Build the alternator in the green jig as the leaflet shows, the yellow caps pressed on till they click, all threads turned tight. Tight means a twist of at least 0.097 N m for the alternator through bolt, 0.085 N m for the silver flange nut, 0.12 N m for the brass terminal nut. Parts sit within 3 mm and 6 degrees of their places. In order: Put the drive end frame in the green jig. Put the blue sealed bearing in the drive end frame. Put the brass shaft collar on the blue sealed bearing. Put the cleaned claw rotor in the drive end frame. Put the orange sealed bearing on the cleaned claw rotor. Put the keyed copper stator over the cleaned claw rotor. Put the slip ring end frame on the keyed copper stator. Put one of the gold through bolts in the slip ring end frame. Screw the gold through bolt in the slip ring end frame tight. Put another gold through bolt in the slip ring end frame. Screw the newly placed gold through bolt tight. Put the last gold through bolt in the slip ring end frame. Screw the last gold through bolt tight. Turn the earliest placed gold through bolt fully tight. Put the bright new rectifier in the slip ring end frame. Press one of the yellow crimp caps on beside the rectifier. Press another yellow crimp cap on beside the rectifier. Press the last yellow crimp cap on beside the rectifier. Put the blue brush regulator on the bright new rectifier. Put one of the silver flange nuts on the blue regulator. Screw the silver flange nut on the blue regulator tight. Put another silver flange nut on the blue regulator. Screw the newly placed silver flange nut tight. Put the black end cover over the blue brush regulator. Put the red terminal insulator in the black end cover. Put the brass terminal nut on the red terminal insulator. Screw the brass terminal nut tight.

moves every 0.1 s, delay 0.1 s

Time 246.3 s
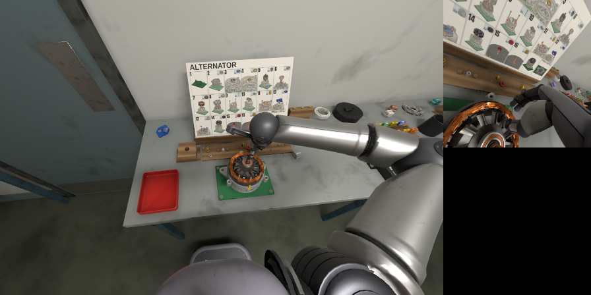C555 R533622331486597481548523585023t512521605i520557605m506557605r492534553e596564286 E494554

hold
Rr500500501
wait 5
R499500500
hold
hold
hold
R499487499
R499475499
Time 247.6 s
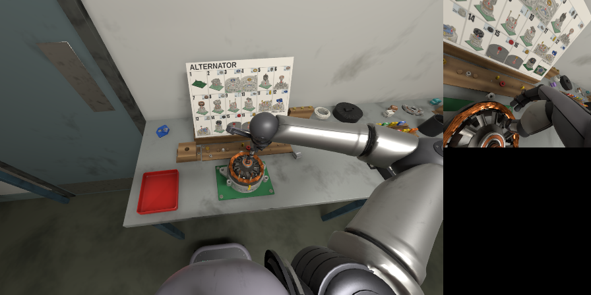C555 R533622331486597481548523585022t512522605i520557605m506557605r492534556e596564286 E494554

R499466499
R499466499
R499475499
hold
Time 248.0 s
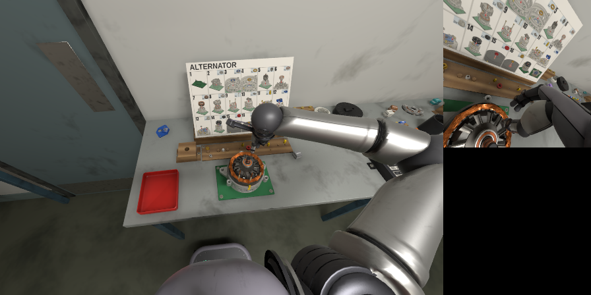C555 R533614331486597481548523585022t512522605i520557605m506557605r492534556e596561285 E494554

hold
hold
hold
R514499499500504500500t500496500i500504500m500504500
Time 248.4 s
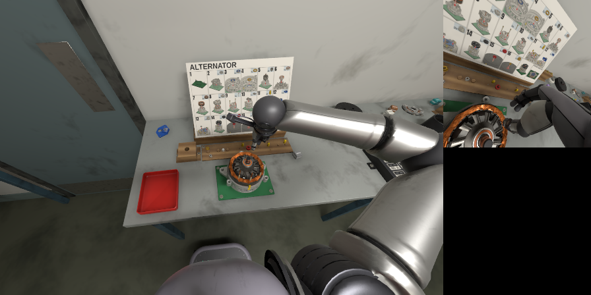C555 R533611331486597481548523585022t512522605i520557605m506557605r492534556e596560285 E494554

R531499499500507500500t500487500i500513500m500513500
R548500498500511500500t500480500i500521500m500520500
R557500497500513500500t500481500i500519500m500519500
R560500496500514499500
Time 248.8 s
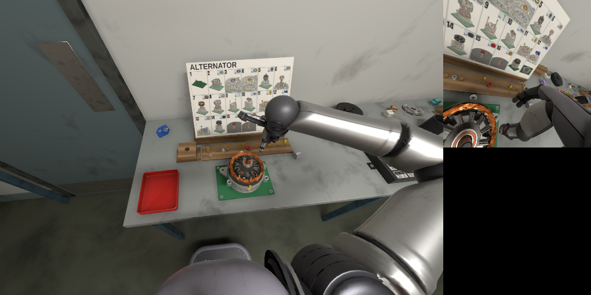C555 R543611331484597483554523581051t512508605i520572606m506572605r492534556e600561280 E494554

R560499497500515499500
R555499497500513499500
R548499498500512499500
R533500498500508499500
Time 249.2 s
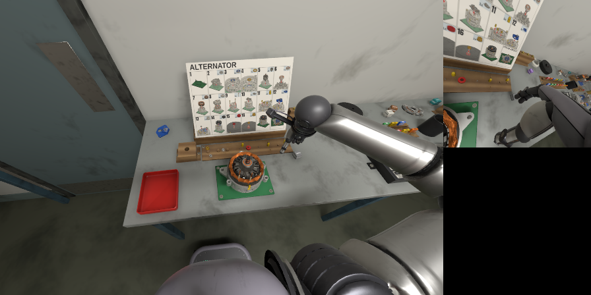C555 R562611330482597485566523571068t512499605i520580606m506580605r492534556e607566268 E494554

hold
hold
hold
hold
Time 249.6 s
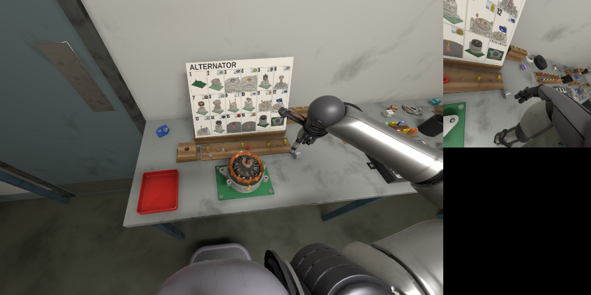C555 R568611330482597486570523567068t512499605i520580606m506580605r492534556e610569263 E494554

B500498500
B500493500
B500485500
B500476501
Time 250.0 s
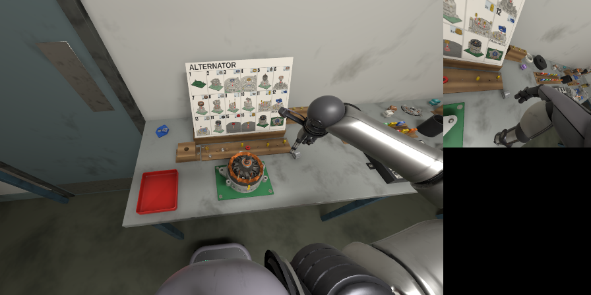C555 R568611330482597486570522568068t512499605i520580606m506580605r492534556e610569263 E494554

B501467501
B501460501
B501453501
B501446502
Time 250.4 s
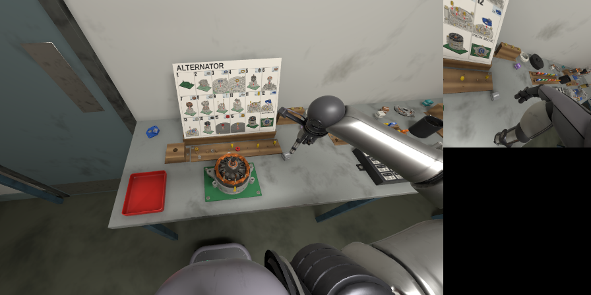C555 R568611330482597486570522567068t512499605i520580606m506580605r492534556e608569263 E494554

B501440502
B501436502
B501432502
B501428502
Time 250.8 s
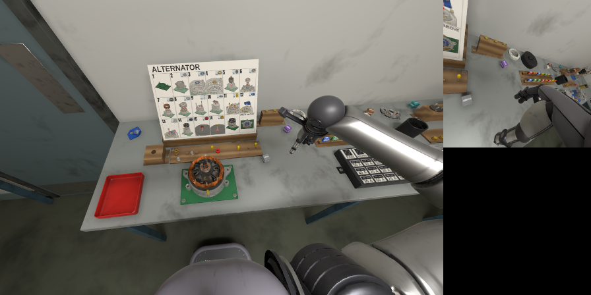C555 R568611330482597486570522567068t512499605i520580606m506580605r492534556e606569263 E494554

B501426502
B501424502
B501424502
B501424502
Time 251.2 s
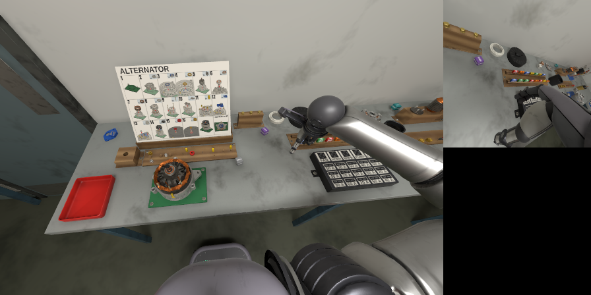C555 R568611330482597486570522567068t512499605i520580606m506580605r492534556e606569263 E494554

B502426502
B502428502
B501432502
B501436502
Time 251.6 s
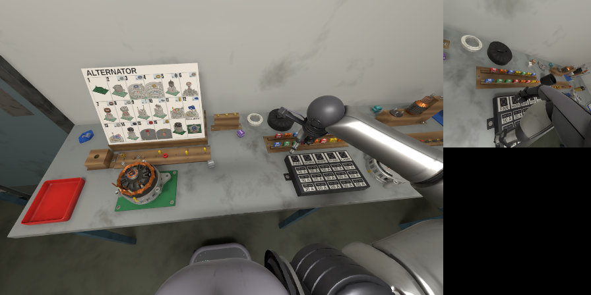C555 R568611330482597486570523568068t512499605i520580606m506580605r492534556e606569263 E494554

B501441502
B501447502
B500454501
B500461501
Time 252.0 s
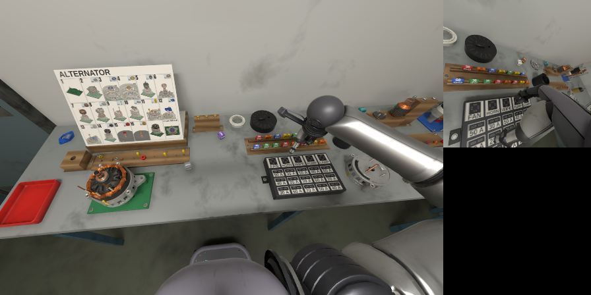C555 R568611330482597486570523568068t512499605i520580606m506580605r492534556e606569263 E494554

B501468501
B501476501
B500485500
R498499500 B500493500
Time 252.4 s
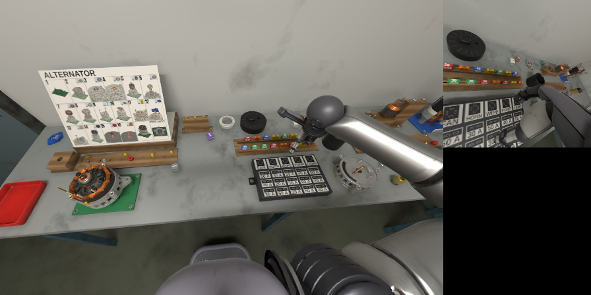C555 R567611330482597486570523568068t512499605i520580606m506580605r492534556e608569263 E494554

hold
hold
hold
hold
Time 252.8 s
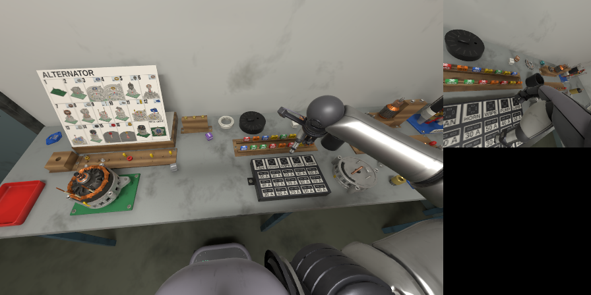C555 R568611330482597486570522568068t512499605i520580606m506580605r492534556e610569263 E494554

hold
hold
hold
R517503498500504500500
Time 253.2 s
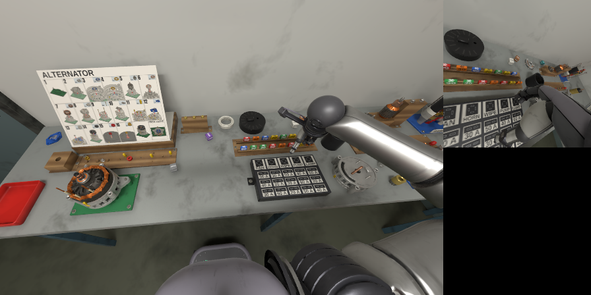C555 R568611330482597486570523567068t512499605i520580606m506580605r492534556e610569263 E494554

R536508497500509500500
R556512495500513499500
R565514495500515499500
R568515494500516499500
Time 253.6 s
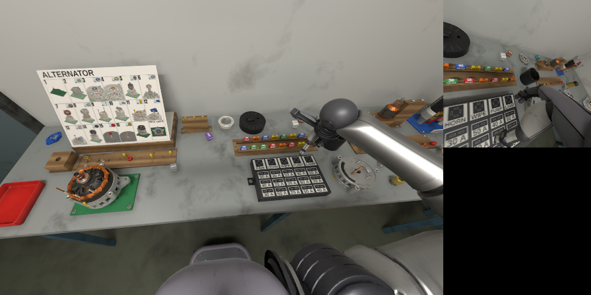C555 R580613330481597488576522561068t512499605i520580606m506580605r492534556e611572258 E494554

R569515494499517499500
R569515494499517499500
R570515494499517499500
R570515495500517498500
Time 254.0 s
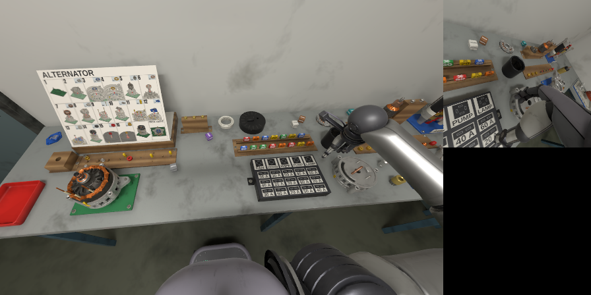C555 R602618328479597491586523545068t512499605i520580606m506580605r492534556e613577249 E494554

R570515494500517498500
R569515495500516498500
R569515494500516499500
R569515495500516499500
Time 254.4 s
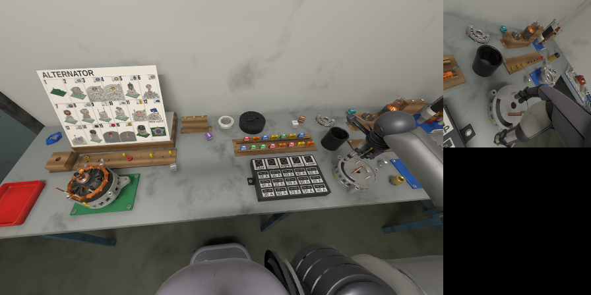C555 R625623327479598494593522528068t512499605i520580606m506580605r492534556e613579246 E494554

R568515495500517499500
R560516495500515498500
R549517496500512498500
R531512497
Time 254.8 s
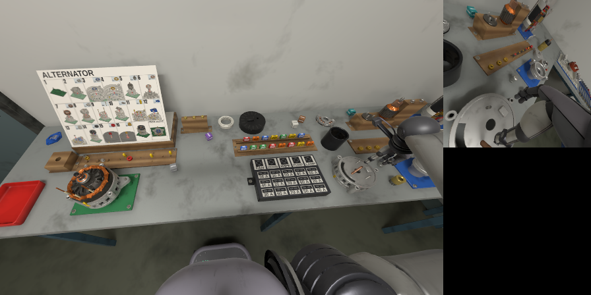C555 R647629325479598498597521511068t512499605i520580606m506580605r492534556e613578249 E494554

R515507499500504499500
hold
hold
hold
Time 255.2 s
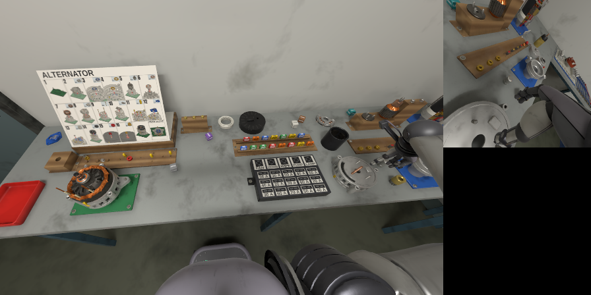C555 R653632325479598499598521506068t512499605i520580606m506580605r492534556e612577252 E494554

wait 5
R498513500
R498526500
R498533500
R499530500
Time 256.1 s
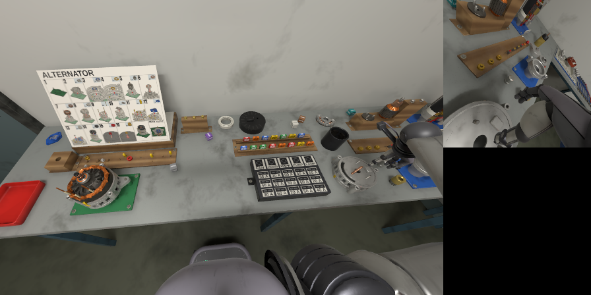C555 R652635325480598499598520506068t512499605i520580606m506580605r492534556e612577253 E494554

R499519500
hold
R499503499
Rt500503500i500497500m500496500
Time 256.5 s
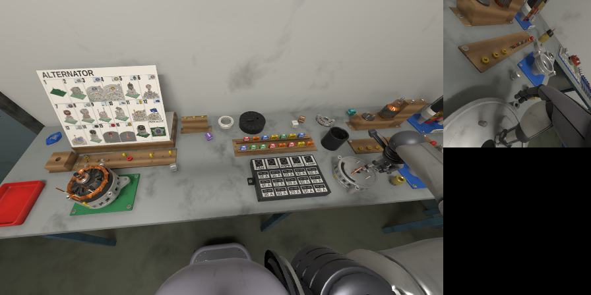C555 R652643325480598499598520506068t512499605i520580606m506580605r492534556e612577254 E494554

Rt500504500i500496500m500495500
R499499500i500496500m500495500
Rt500504500i500496500m500495500
Rt500504500i500496500m500495500
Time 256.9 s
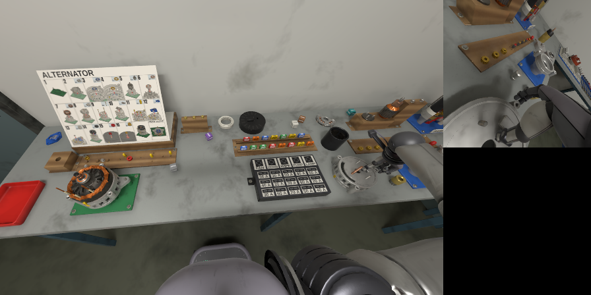C555 R652643325480598499598520506061t512502605i520576606m506575605r492534556e612577254 E494554

Rt500504500i500496500m500495500
Rt500504500i500496500m499500500
Rt500499500i500496500m500501500
Rt501515499i500494500m500492499r500500499
Rt502531495i499487499m500483497r500500497
Rt504543488i498480497m500477494
